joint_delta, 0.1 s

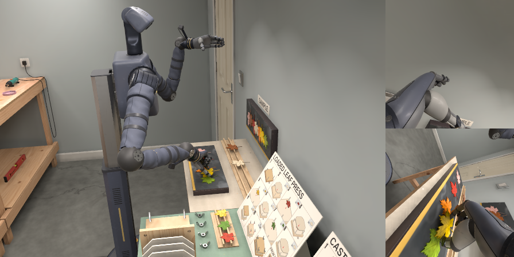R joints -26 50 -23 125 -146 28 123, 331 -188 49, 57 -6 -82, 12 99 1, 29, tips 15 16 124, 15 77 125, 6 44 71, -10 41 63, -22 39 56. L joints 30 33 23 131 77 -73 63, 463 224 579, 28 -94 -21, -93 -20 -32, 96, tips 15 12 123, 21 -106 124, 4 -106 125, -13 -107 122, -28 -104 102. Torso joints 855. Camera 45 -1626 857, 14 92 -37, 98 -17 -5

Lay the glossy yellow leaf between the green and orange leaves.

R501500500500500500500501t500498500i500501500m500500501r500500500l500500500
